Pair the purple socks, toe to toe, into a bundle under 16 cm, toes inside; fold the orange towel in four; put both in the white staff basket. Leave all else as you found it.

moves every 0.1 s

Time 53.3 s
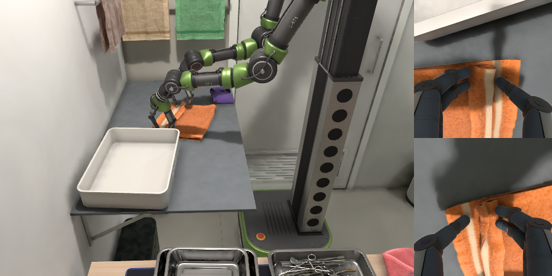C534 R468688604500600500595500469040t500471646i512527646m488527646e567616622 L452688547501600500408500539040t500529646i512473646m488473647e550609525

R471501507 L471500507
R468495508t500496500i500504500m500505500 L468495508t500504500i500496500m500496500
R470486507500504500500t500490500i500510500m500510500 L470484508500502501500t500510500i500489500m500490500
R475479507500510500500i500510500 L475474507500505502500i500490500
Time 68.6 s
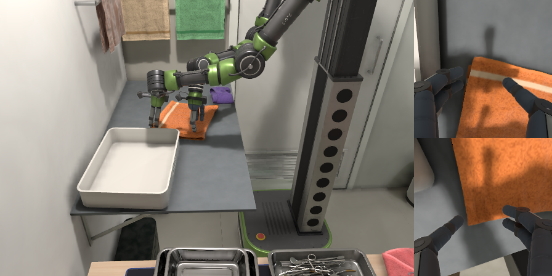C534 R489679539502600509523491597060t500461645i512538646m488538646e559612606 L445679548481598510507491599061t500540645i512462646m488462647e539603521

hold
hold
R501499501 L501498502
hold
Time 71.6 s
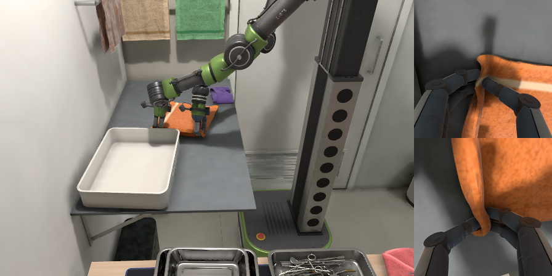C534 R493692541502600509523491597003t500492639i512511643m488512643e561612607 L449692551486598511515491598003t500507640i512488644m488487644e529596523

R503504509t500519491i500483493 L504502508t500485492i500516493m500518493
R503504509t500520490i500482492m500482492 L504503508t500482489i500519491m500522491
R503505508 L504503507t500481489i500519491
R503505508m500482492 L503503507
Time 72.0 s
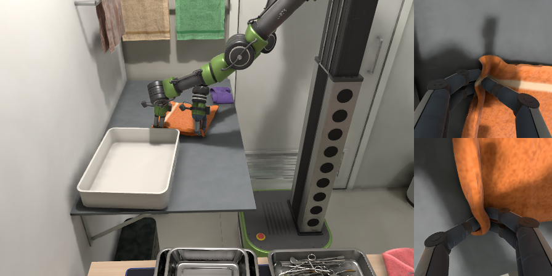C534 R493692542502600508523492597002t500492640i512510644m488510643e561613608 L449692552486598511515491598000t500506640i512490644m488488644e530596523

R503506508
R504506508 L503504507
R504506508
Ri500482492 L504504506
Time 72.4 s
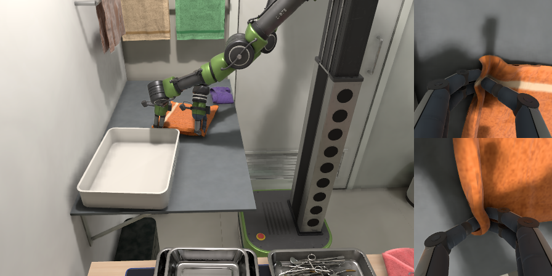C534 R493692543501600508523492597002t500492640i512510644m488510643e562613608 L449692553486598511515492598000t500505640i512490644m488487644e529596524

R503506507 Lm500522491
Rt500521489
Rm500482492
R503504507 L503502505
R503500507i500482491 L504498505
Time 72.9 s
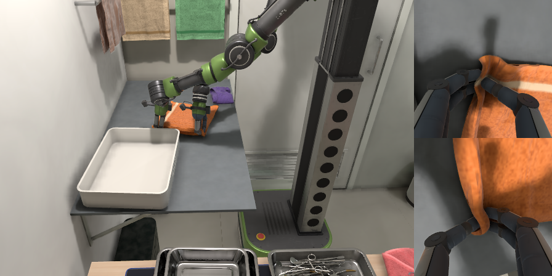C534 R493691543502600508523492597001t500491640i512510644m488510644e562613608 L449692554486598510515492598000t500505640i512490644m488488644e530596524

R504491510 L504488508
R505481513 L504478511i500519491
R505474514m500481491 L504471512t500481489m500521490
R505472512t500521488i500481491m500480490 L505472511m500521490
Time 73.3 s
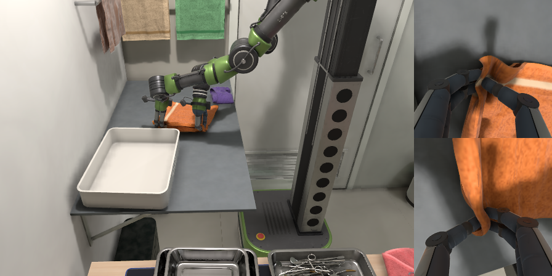C534 R494687547502600508523491597001t500492640i512510644m488511645e565615611 L450687557486598511515491598000t500506640i512490644m488489645e535601524

R504480507 L505480507i500520491
Lt500482490i500518492m500519491
Lt500487494i500514494m500515494
Lt500492497i500509496m500511496
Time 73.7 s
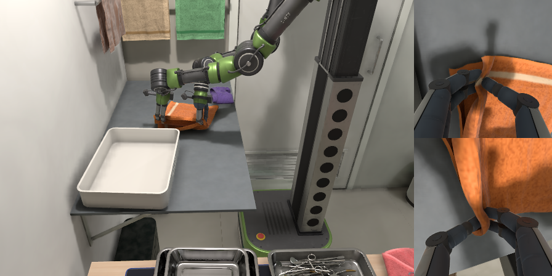C534 R495682549502600509523491597001t500492640i512510644m488511645e566615613 L451682559486598511515491598000t500506641i512491645m488489645e538603525

Lt500495498i500507497m500509497
Lt500494498
hold
hold
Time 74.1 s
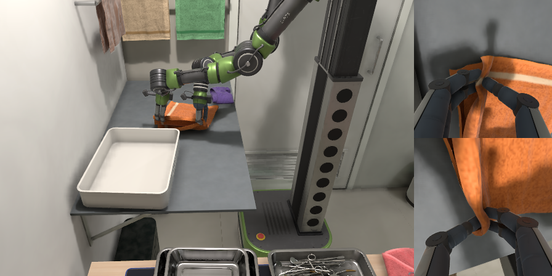C534 R494682549502600509523491597001t500492640i512510644m488511645e566615613 L451682558486598511515491598000t500507641i512490645m488489646e538603525

Lt500493498i500508497
hold
L501501501m500510496
L503505502500497498500i500509496
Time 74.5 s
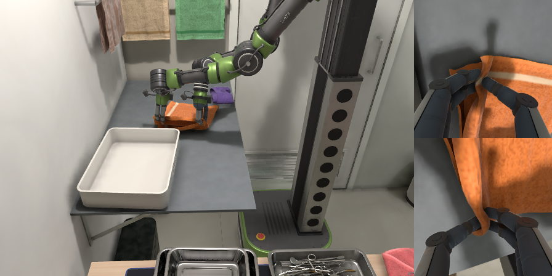C534 R494682549502600509523491597001t500492640i512510644m488511645e566615613 L451682558486598511515491598000t500506642i512490646m488489646e538603525

L505510501501493495500
L505514497503487492500t500498500i500504498m500506498
L505515492504485491500t500507502i500497500m500499499
L504512490503488493500t500516503i500489501m500490500
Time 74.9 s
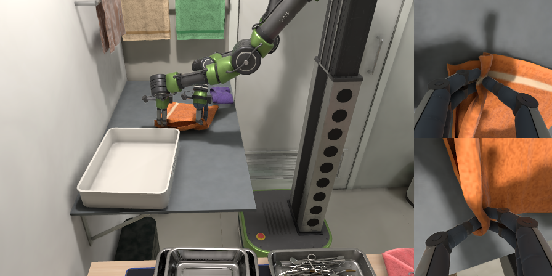C534 R495682549502600509523491597001t500493640i512510644m488511645e566615613 L452686558492599512503488599003t500508643i512489646m488488646e536601524

L503507492t500512503i500493501m500494500
L502502493t500516502i500487501m500487501
L502499494t500506501i500494500m500494501
L502498494t500510500i500489500m500489500
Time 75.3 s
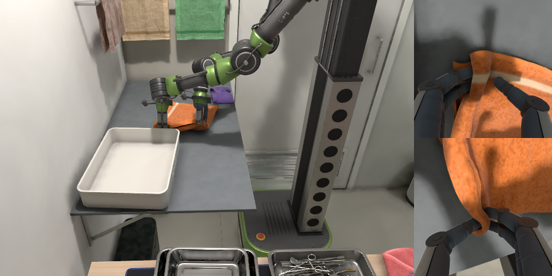C534 R494682549502600509523491597001t500493640i512510644m488511645e566615613 L453688555495599513497486599032t500525646i512477647m488477647e536601523

L501498495t500503500i500496500m500496500
L501498495t500509500i500491500m500491500
L501498495t500504500i500496500m500496500
L502498494t500510500i500490500m500490500
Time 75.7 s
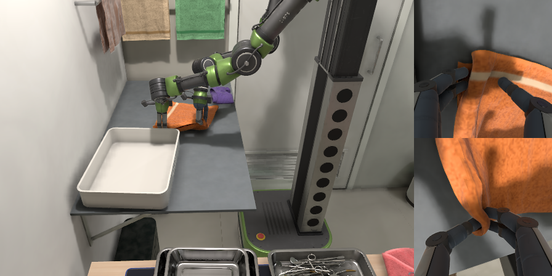C534 R494682549502600509523491597001t500493640i512510644m488511645e566615613 L453688553495599513497486599047t500533646i512469647m488469647e536601522

L502499495t500507500
L502499496
hold
hold
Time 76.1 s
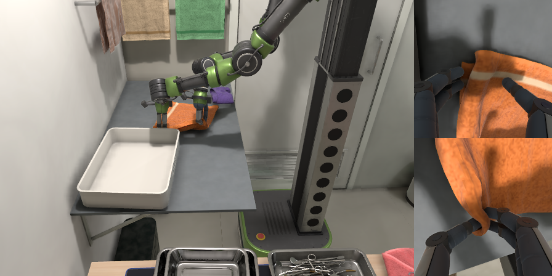C534 R494682549502600509523491597001t500493640i512510644m488511645e566615613 L453688552495599513497486599060t500539646i512462647m488463647e536602521

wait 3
L501505501
L502510502
L502512502
L501509501t500496500i500504500m500504500
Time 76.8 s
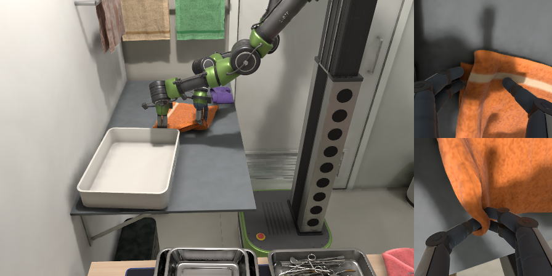C534 R495682549502600509523491597001t500493640i512510644m488511645e566615613 L453690552495599513497487599060t500539646i512462647m488462646e535600522

L501505502501500501500t500492499i500506500m500507500
L501505504502500501500t500497500i500503500m500503501
L501505507504500501500t500495500i500505500m500505501
L501505508505500501500t500496500m500500501
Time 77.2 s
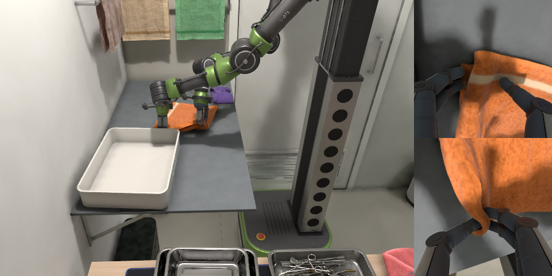C534 R495682548502600509523491597001t500493640i512510644m488511645e566615613 L453690552494599513497486599054t500534645i512464647m488462646e534600522

L501505509506500501500t500495500i500510500m500500501
L502505509506501502500t500495500m500500501
L502506509507501502500t500495500i500512500m500501501
L502506509508501502500t500492500i500508500m500502502
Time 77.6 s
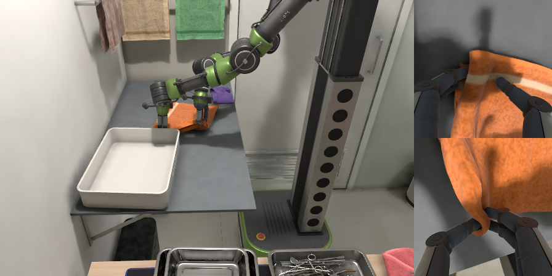C534 R495682549502600509523491597001t500493640i512510644m488511645e566615612 L453690554493598517497483598048t500527645i512473647m488453645e534600522

L501507508508501502500t500495500m500503502
L502508508508501502500t500492500i500505500m500503502
L502509508507501502500t500495500i500505500
L502509509t500495500i500505500m500505503
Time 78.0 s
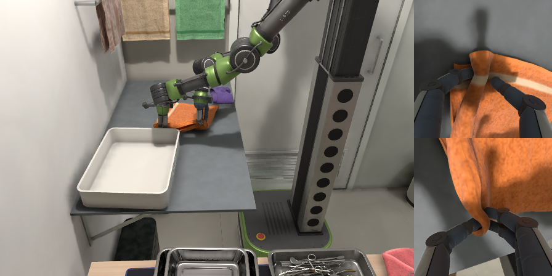C534 R495682549502600509523491597001t500493640i512510644m488511645e566615612 L453690555493598521496479598040t500520645i512479647m488448643e533599522

L502510509t500495500i500505500m500506503
L502510508t500495500i500505500m500507504
L502511507t500495500i500505500m500508504
L502511507506502502500t500495500i500506500m500508504
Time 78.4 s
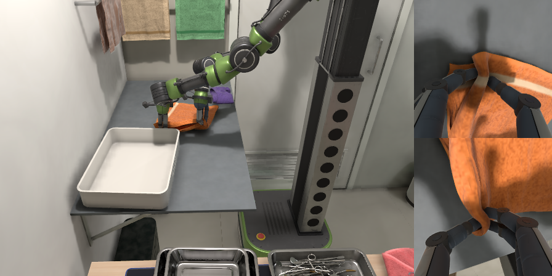C534 R495682549502600509523491597001t500493640i512510644m488511645e566615612 L453690557493598520495479598033t500514645i512485647m488442642e533599523

L502511507t500495500i500506500
L503512506t500495500i500506500
L503512505t500495500i500506500m500510505
L503512505t500495500i500506499m500510505
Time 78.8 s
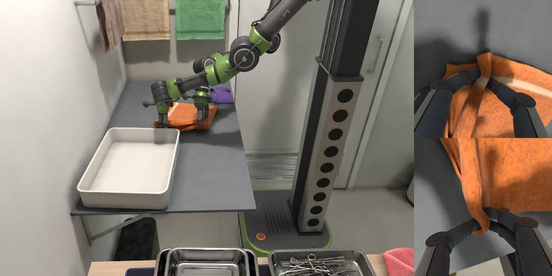C534 R495682549502600509523491597001t500493640i512510644m488511645e566615612 L452690558492598520495480598028t500509646i512490647m488438641e533599523

Lt500494500i500508499
Lt500493499i500504498
L503509503t500491496i500510496m500518506
L503506503507504502500t500479487i500521490m500530504
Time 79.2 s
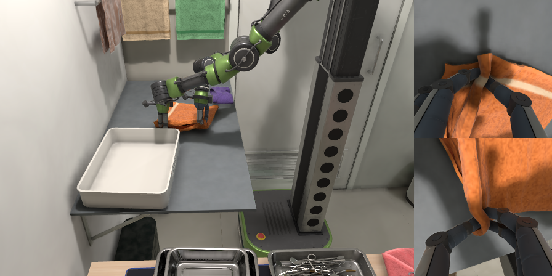C534 R495682549502600509523491597001t500493640i512510644m488511645e566615612 L452690559492598519494481598026t500506647i512489649m488436642e533599523

L502497504504506504500t500470478i500530484m500540502
L501488506501509505500t500470478i500531483m500542501
L501479508498510506500t500473481m500537500
L500473506495509506500t500473482i500534483m500517499
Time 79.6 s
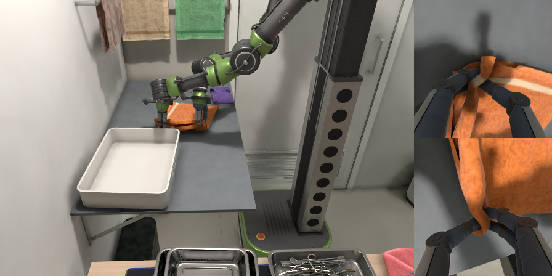C534 R494682549502600509523491597001t500493640i512510644m488511645e566615613 L451687560490598518502482598001t500499642i512489648m488473644e536602524

L503479504496506505500t500473482i500535482m500508499
L503488502i500536482m500506499
Li500537481m500506498
L500499500t500474481
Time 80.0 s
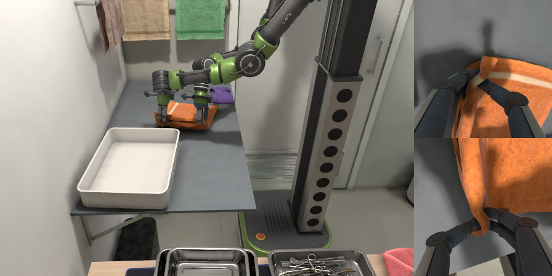C534 R495682549502600509523491597001t500493640i512510644m488511645e566615613 L452682561487598515508486599000t500498643i512488649m488477644e540604524

Lm500507498
hold
Lm500506498
R502499501
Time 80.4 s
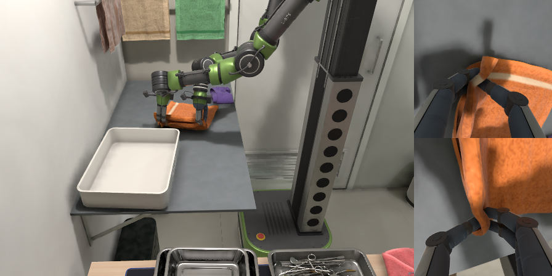C534 R494682549502600509523491597001t500493640i512510644m488511645e566615613 L452682561487598516508485599000t500498643i512489649m488478644e540604524

hold
L502499501
hold
hold
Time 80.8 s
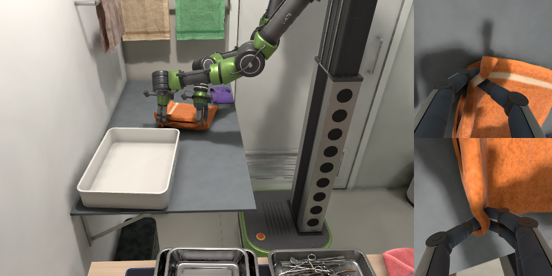C534 R495682549502600509523491597001t500493640i512510644m488511645e566615613 L452682561487598516508485599000t500498643i512488649m488478644e540604524

hold
R502495504499500500500 L502495503499500500500
R503489508498500500500 L503489508497501500500
R505481517496500501500 L505481517495503500500
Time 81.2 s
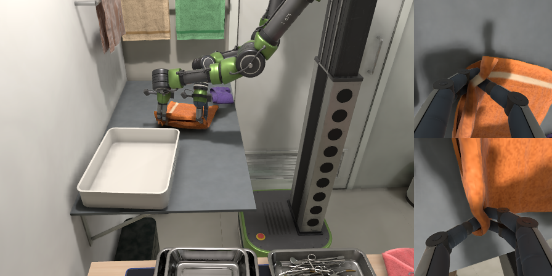C534 R495680550502600507523492597001t500493640i512510644m488511645e567615614 L452680562487598514509487599000t500498643i512488649m488478644e540604525

R507476526495500502500 L506475526493505500500
R509476536494500502500 L508474535492505500500
R510478542495500501500 L509477540493505501500
R511485546496500501500 L510484544495505501500
